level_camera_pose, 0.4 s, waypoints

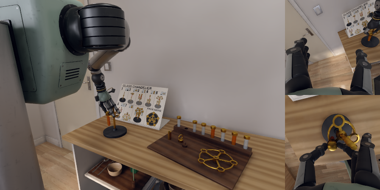R -241 390 1041, 14 98 12, 78 -4 -63, 22, tips 0 -21 145, 23 85 143, 0 19 146, -23 85 143. L -614 128 1000, 49 38 78, 66 43 -62, 126, tips 0 76 145, 23 -74 147, 0 -74 147, -23 -74 147. Base. Camera 1345, -1 26 96, 100 3 0
R440598510514598512578496437022t500500500i500500500m500500500r500500500 L347532500549538578566543438126t500500500i500500500m500500500r500500500 B500500500

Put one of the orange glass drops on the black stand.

R440598510514598512578496438007t500510497i500505497m500486495r500505497
